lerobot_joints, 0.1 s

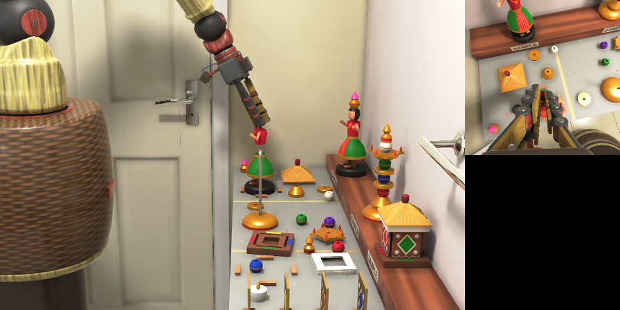R joints -40 -6 77 70 -49 28 91, 542 300 201, 47 -7 -88, -16 -99 0, 7. Torso joints 254. Camera 517 -1379 591, -3 96 -28, 100 3 -1
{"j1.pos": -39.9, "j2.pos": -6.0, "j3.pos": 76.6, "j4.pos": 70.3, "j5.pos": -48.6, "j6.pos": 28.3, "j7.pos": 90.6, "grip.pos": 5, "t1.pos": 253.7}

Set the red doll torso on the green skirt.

{"j1.pos": -40.0, "j2.pos": -5.8, "j3.pos": 76.7, "j4.pos": 70.0, "j5.pos": -48.7, "j6.pos": 28.4, "j7.pos": 90.9, "grip.pos": 6, "t1.pos": 253.7}
